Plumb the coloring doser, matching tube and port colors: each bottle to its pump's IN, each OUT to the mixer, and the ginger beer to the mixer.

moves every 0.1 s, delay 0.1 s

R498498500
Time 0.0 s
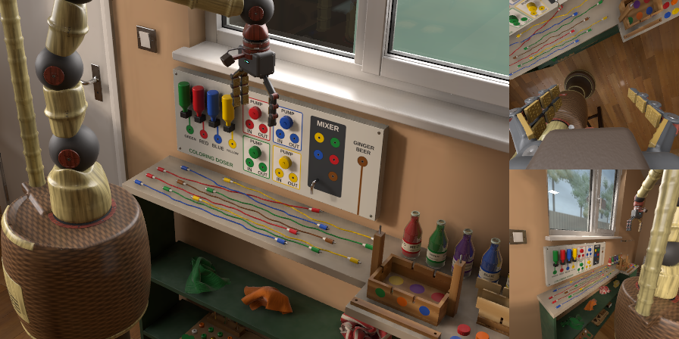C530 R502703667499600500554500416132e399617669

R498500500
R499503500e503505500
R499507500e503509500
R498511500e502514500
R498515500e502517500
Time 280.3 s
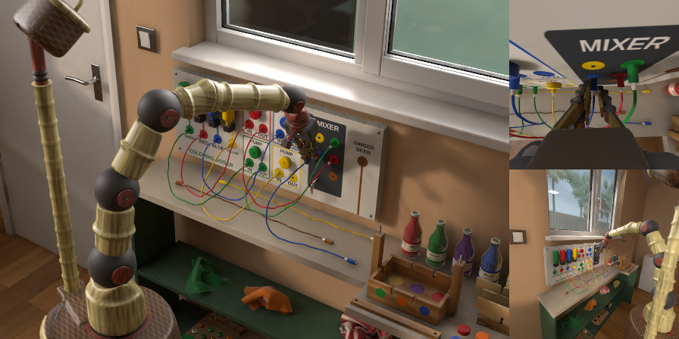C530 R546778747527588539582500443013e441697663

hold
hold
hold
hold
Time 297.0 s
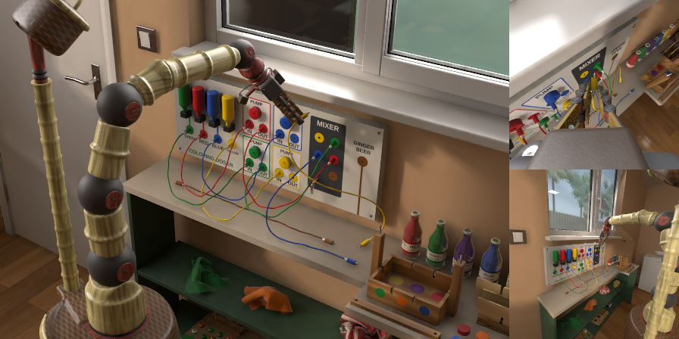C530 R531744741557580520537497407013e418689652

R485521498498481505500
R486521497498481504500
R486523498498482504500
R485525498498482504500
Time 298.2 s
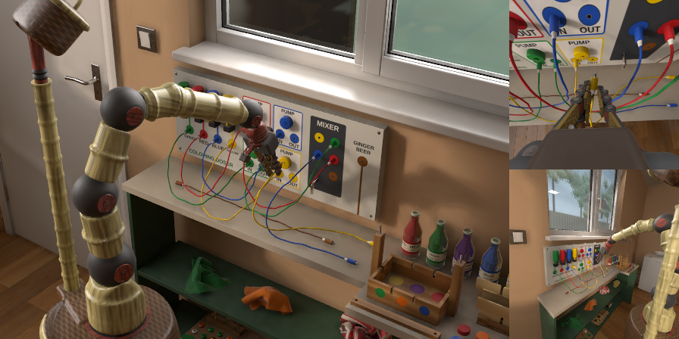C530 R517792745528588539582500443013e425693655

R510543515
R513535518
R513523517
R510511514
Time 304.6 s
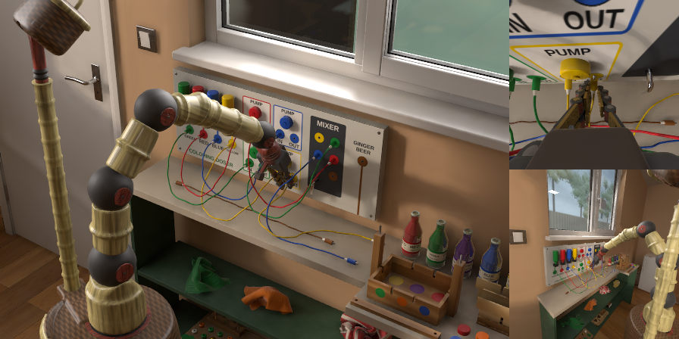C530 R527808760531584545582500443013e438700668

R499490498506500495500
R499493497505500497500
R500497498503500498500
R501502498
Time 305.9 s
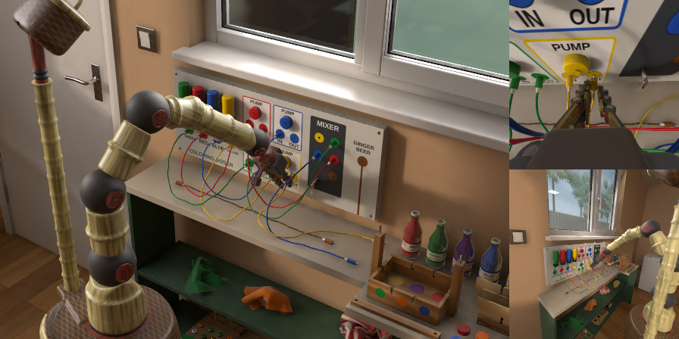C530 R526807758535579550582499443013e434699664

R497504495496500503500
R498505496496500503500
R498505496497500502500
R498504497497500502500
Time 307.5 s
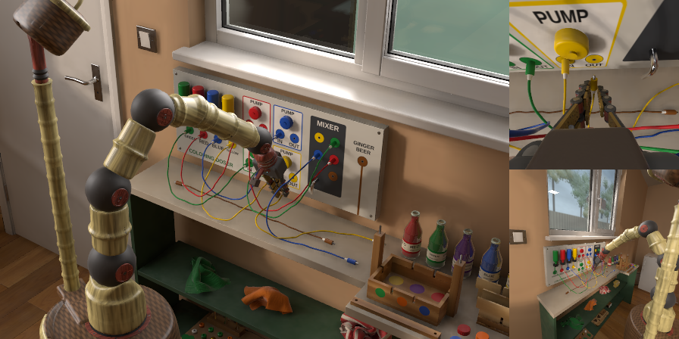C530 R524813756528587540582500443013e438699668

R507493509
R506493508
R503494506
R503494504
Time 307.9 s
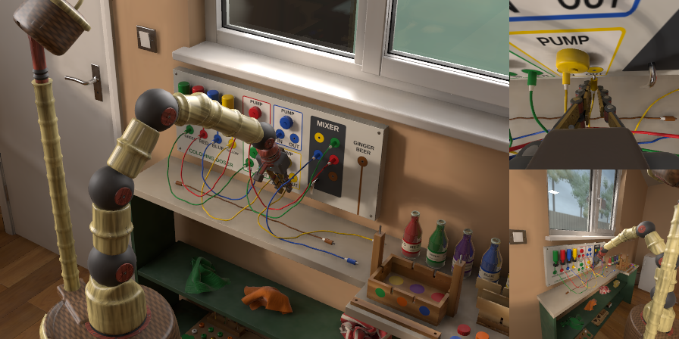C530 R527811760528588540583500444013e439700670

R503495502
R503497500501501500500
R501495499503501499500
R499492498505500497500
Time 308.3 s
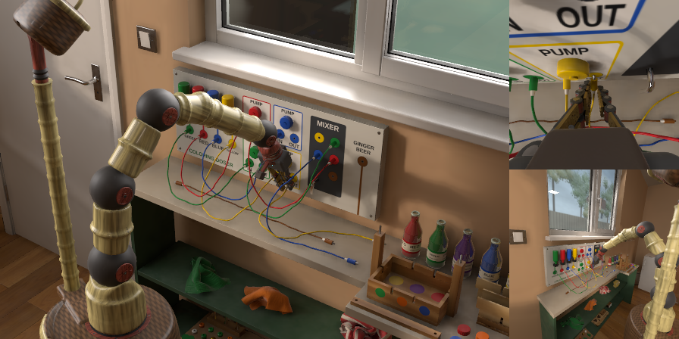C530 R528810761528587541582500443013e440700670

R498490497506500496500
R498490497506500496500
R499491498506500496500
R500493498505500496500
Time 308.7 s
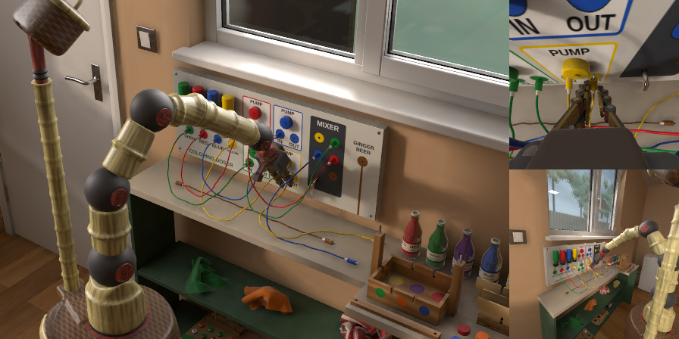C530 R527807760533581548582500443013e436699666

R500497498
R500501498501500499500
hold
hold
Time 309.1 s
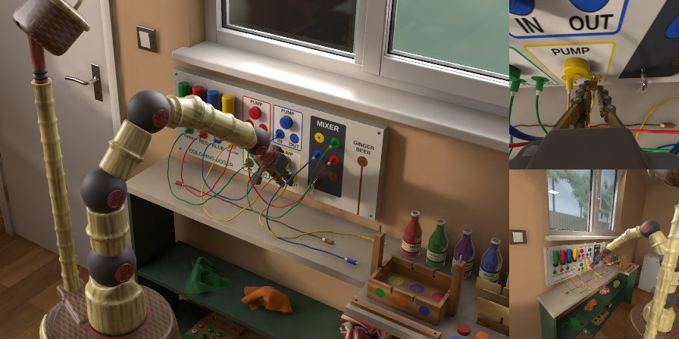C530 R528807760535579550582500443013e435699665

hold
R500498498
hold
R497499495
R494499491
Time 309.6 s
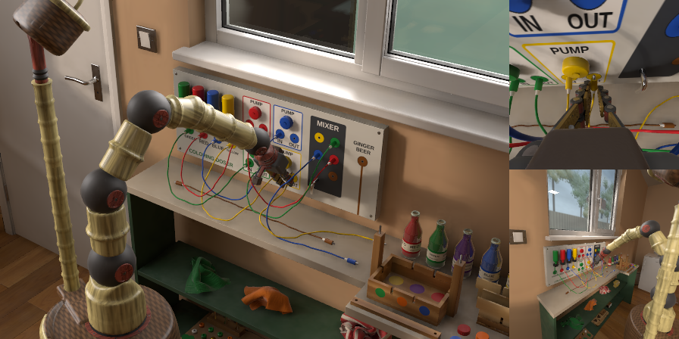C530 R528807760535579550582500443013e435699665

R494500490499500501500
R496503492497500502500
R498505495496500503500
R498505496497500503500
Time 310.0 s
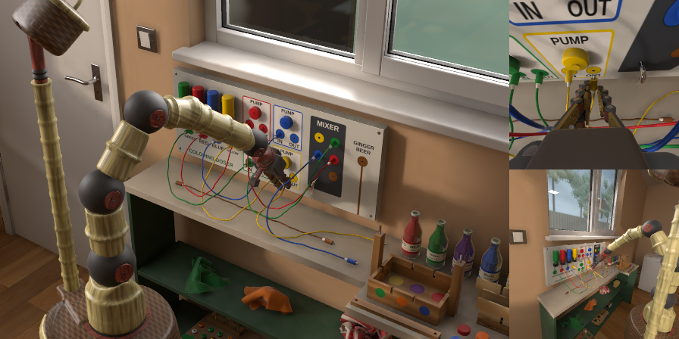C530 R525808756534581548582500443013e434699664

R498504497497500502500
R498504497497500502500
R498504497497500502500
R498504497497500503500
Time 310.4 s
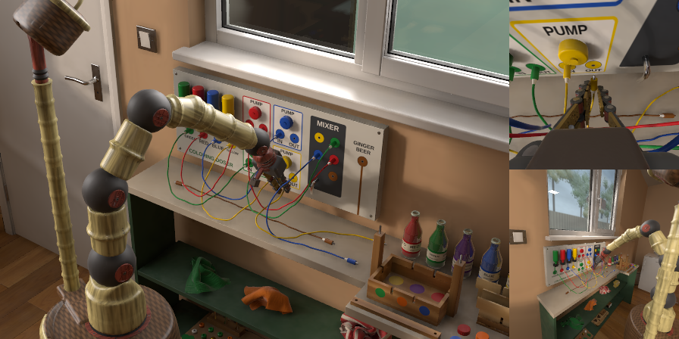C530 R525811755531584544582500443013e436699666

R498504497497500503500
R499503497497500502500
R499502497498500501500
hold
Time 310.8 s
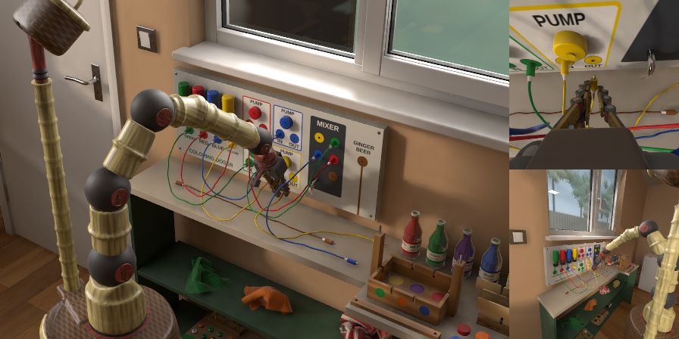C530 R524813755528587540582500443013e437699667

hold
hold
hold
R504500507497500502500
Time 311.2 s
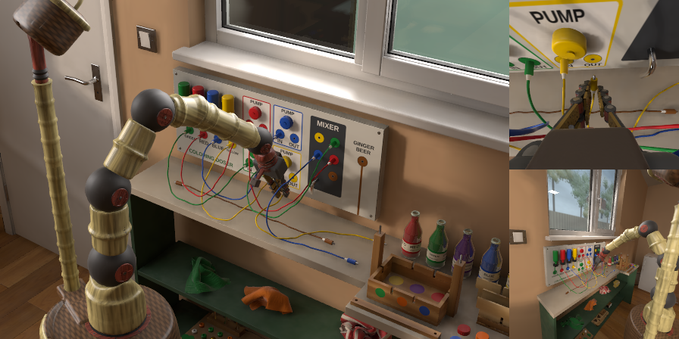C530 R524813755528587540582500443013e437699667

R508500514495500503500
R509498514
R506494508
R503490503
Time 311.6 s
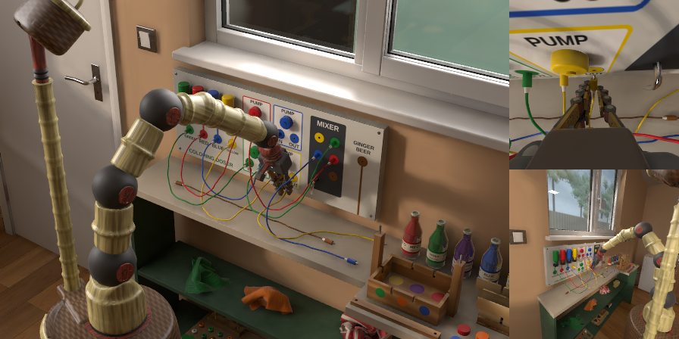C530 R528813760525590536582500443013e442701672

R502492502
R502496502
R503497501
R501494500503499498500
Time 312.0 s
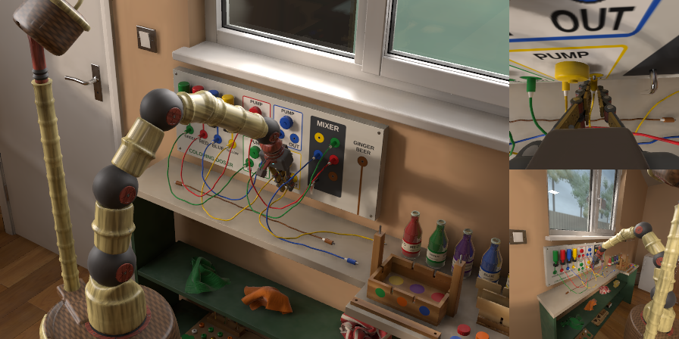C530 R528812761525590536582500443013e442702673

R499489498507500496500
R498485497509500494500
R498482497510500493500
R499484499509500493500
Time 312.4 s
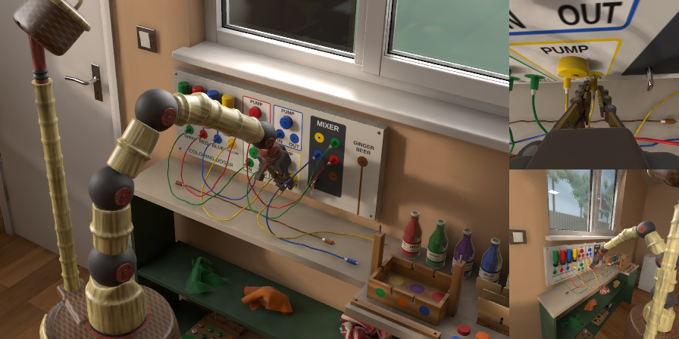C530 R527808760531584545582500443014e437699667

R500488500507500494500
R501496500504500497500
R501499500
R501500500
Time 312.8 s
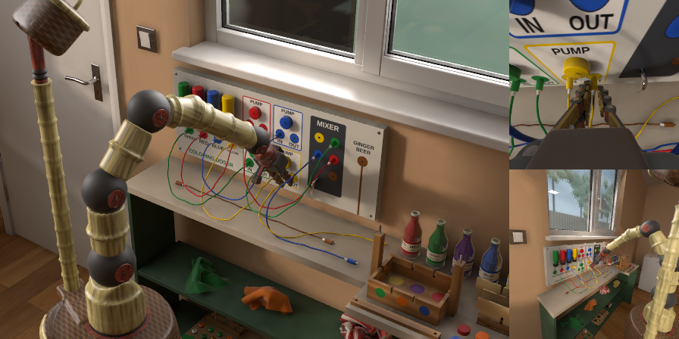C530 R527807760535579550582500443013e435699665

hold
hold
R501499500
hold
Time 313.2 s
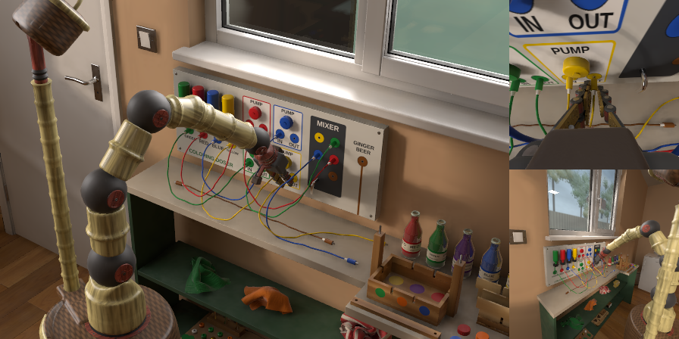C530 R527807760535579550582500443013e435699665

R501499500501500499493
R501499500501500499493
R501498500500500500493
hold
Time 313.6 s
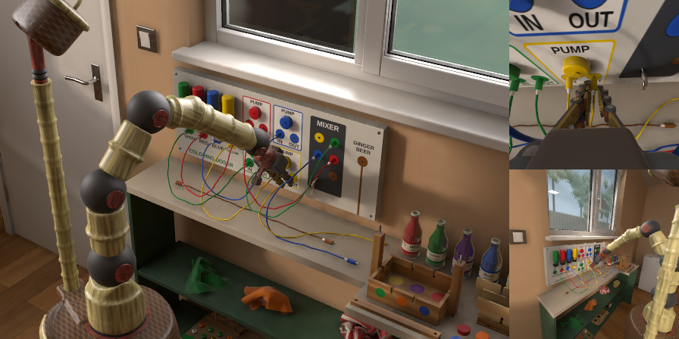C530 R527807760535579550582500443013e435699665

hold
hold
R501498500501500499500
R501499500501499498500
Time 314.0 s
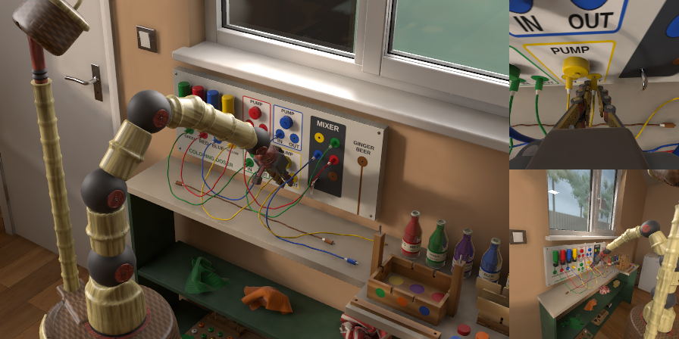C530 R527807760535579550582500443012e435699665

R502499500501498498500
R503498501502498500500
R504498503502499501500
R505498505502500501500
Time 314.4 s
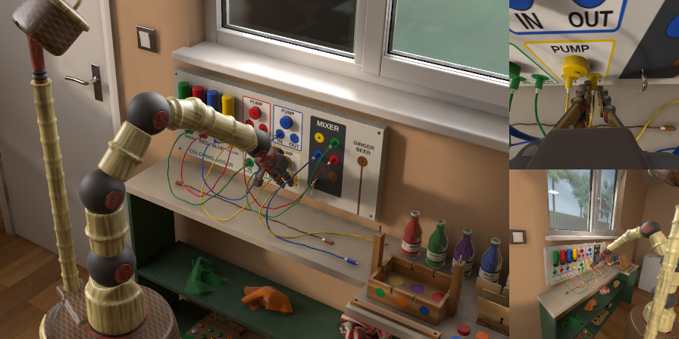C530 R528807760534578553584501445012e436700665

R506498507502501501500
R507498509502501501500
R508499510503500501500
R508498509504500502500
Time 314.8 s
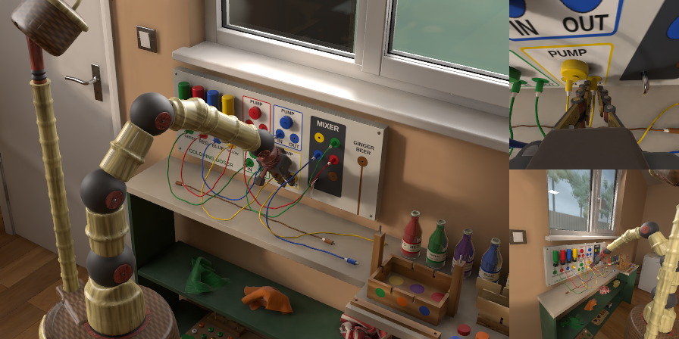C530 R529807761531578554584505445012e438701666

R509499511505501502500
R509499512505501501500
R509499511505501501500
R506499506504501501500
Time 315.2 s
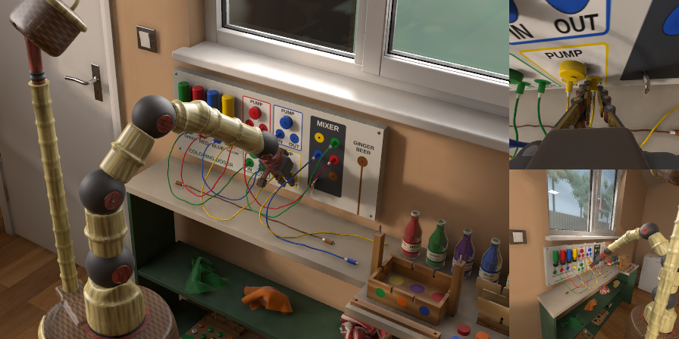C530 R529807761527577558583511446012e439703666

R502499502
R501498500
R500498500
R500498499
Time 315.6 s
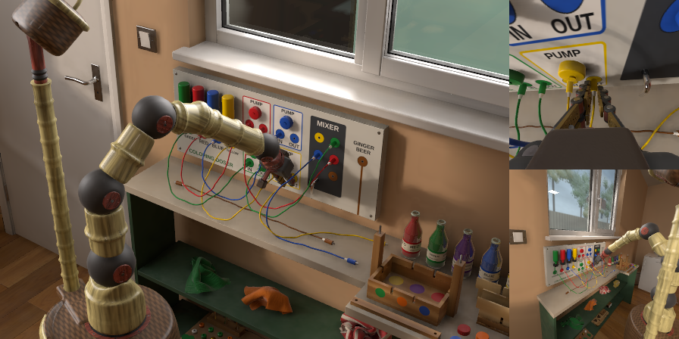C530 R529807761527576559583512446012e438703665

hold
hold
R500498499501500499510
R500498499501500499508
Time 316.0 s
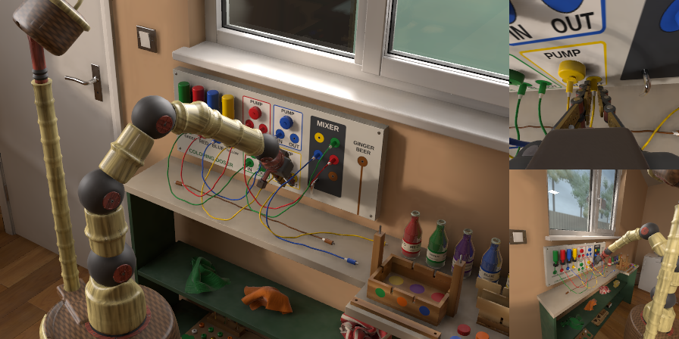C530 R529808761528576559583512446012e438703664

hold
hold
R500498499500500500500
hold
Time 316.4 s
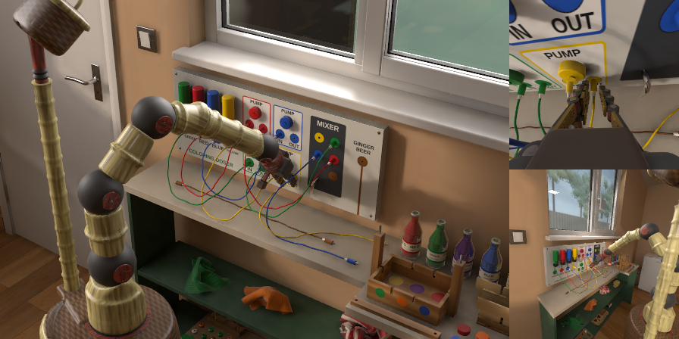C530 R529807761528576559583512446020e438703664

R497495494
R493489487
R491480478500502501500
R492470471499505502500
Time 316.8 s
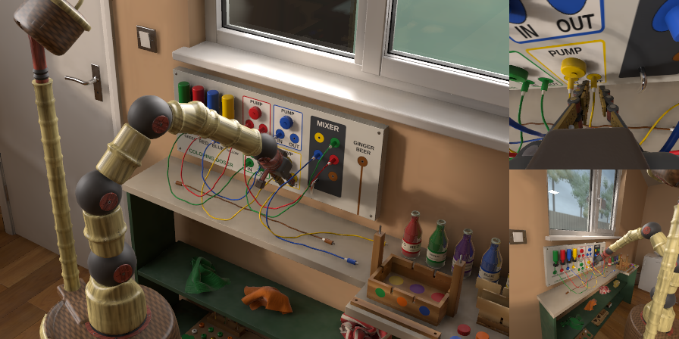C530 R527803756528576559582512445020e433700660

R497462470497508503500
R505455473496511504500
R511453476495513506500
R515452476494515506500
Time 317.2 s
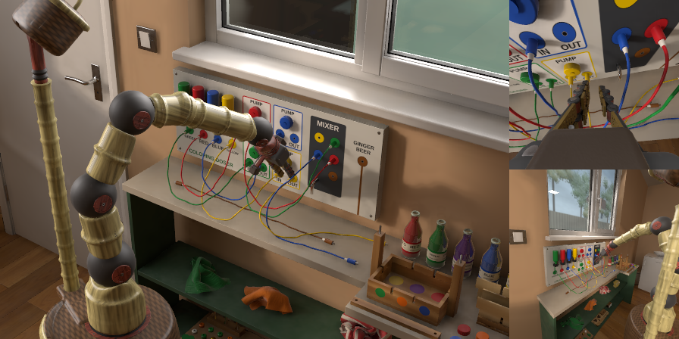C530 R528786745532580551573514433020e426693653

R518453476494515506500
R521453476495515506500
R525456476496516506500
R530459476496516507500
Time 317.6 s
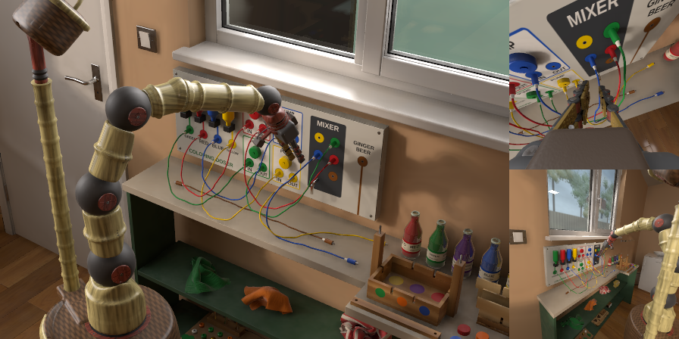C530 R537766735535586538554514417020e426691653

R535469474497516507500
R541483471497516507500
R542502472498516507500
R542519477499516507500
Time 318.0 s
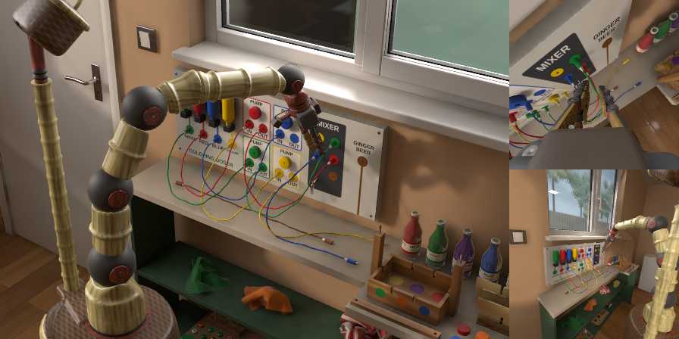C530 R553759724532591526532516407020e438693657

R540530482500516507500
R538535485500515507500
R536536486500515507500
R535536486500515507500
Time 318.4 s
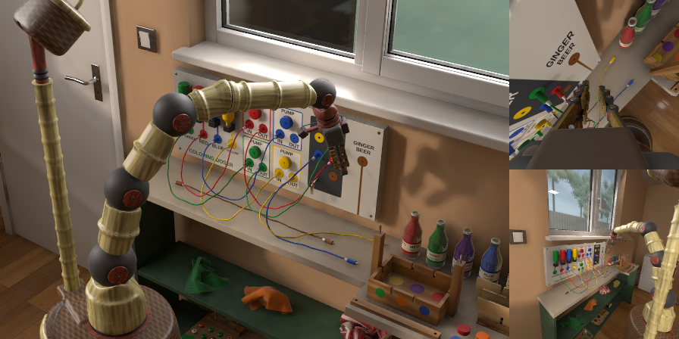C530 R570774718526595519508518402020e456701662

R536536487501515506500
R536537487501515506500
R535536487501515506500
R535536487501515506500
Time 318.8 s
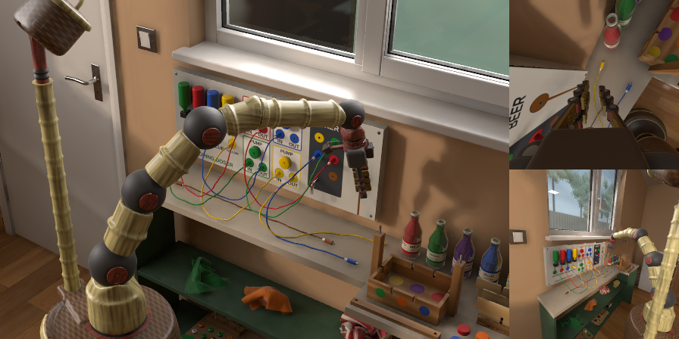C530 R586790712520597515484518403020e474713665

R535536487501514506500
R533538488501514507500
R528540492501515507500
R520540497502514506500
